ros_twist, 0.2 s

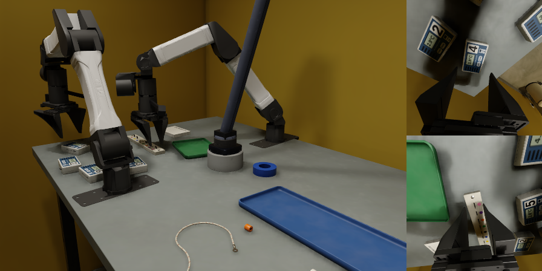R 231 77 35, -2 1 -100, 13 99 1, 36. L 422 271 65, 4 3 -100, -32 95 1, 69. Camera -649 635 346, 73 -63 -27, -65 -76 -1

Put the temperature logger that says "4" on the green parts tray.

right_twist: {linear: {x: 0.000, y: 0.000, z: -0.018}, angular: {x: 0.02, y: 0.00, z: 0.04}}
right_gripper: {position: 0.036}
left_twist: {linear: {x: 0.000, y: 0.000, z: 0.000}, angular: {x: 0.00, y: 0.00, z: 0.00}}
left_gripper: {position: 0.069}
